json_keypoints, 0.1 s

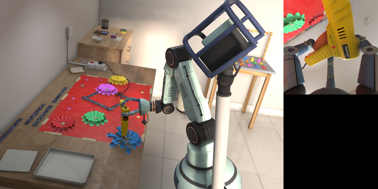R 376 -221 931, 97 21 -12, 0 49 87, 80, tips 0 -55 146, 63 34 148, -16 8 146. Base. Camera 218 1137 1722, 4 -89 -45, -99 -11 13
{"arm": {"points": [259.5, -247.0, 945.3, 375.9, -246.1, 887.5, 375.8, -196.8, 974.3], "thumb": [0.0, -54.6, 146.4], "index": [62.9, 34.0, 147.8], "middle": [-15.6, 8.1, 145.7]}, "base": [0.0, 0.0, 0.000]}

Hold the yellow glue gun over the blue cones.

{"arm": {"points": [260.3, -245.7, 941.3, 376.7, -240.9, 890.1, 376.7, -199.2, 963.8], "thumb": [0.0, -45.3, 145.8], "index": [56.3, 30.9, 149.6], "middle": [-11.8, 2.5, 143.0]}}
